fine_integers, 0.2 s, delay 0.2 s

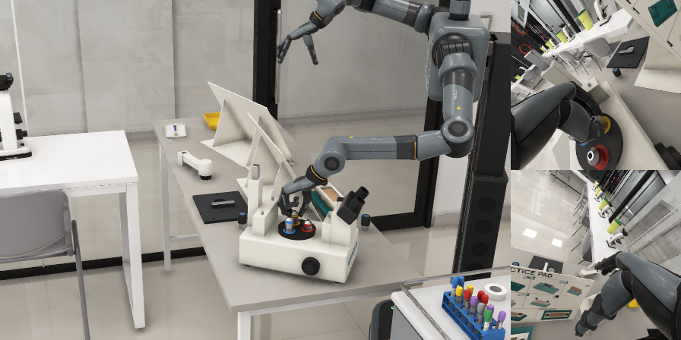R 563 68 493, 0 0 -100, 100 0 0, 96, tips 17 -13 122, 29 106 123, 6 107 125, -18 107 121. L 494 520 147, -1 -1 -100, -100 9 1, 15, tips 18 -32 123, 25 -63 123, 6 -64 124, -13 -40 58. Base. Camera 278 2343 1059, 17 -90 -39, -98 -19 2
56252,6777,49316,-22211,-22214,-7,9600,1684,-1277,12191,2906,10598,12349,560,10701,12461,-1797,10680,12108,49411,52008,14661,21078,-23119,71,1500,1764,-3196,12276,2496,-6265,12344,560,-6427,12423,-1330,-4039,5836,0,0,0

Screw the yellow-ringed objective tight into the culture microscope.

56280,6803,49299,-22213,-22213,10,9600,1682,-1266,12195,2905,10593,12350,560,10697,12462,-1797,10676,12109,49412,52218,14732,12646,-28699,240,21,1739,-3420,12273,2497,-6173,12345,560,-6246,12417,-1339,-4112,5822,-7,0,4
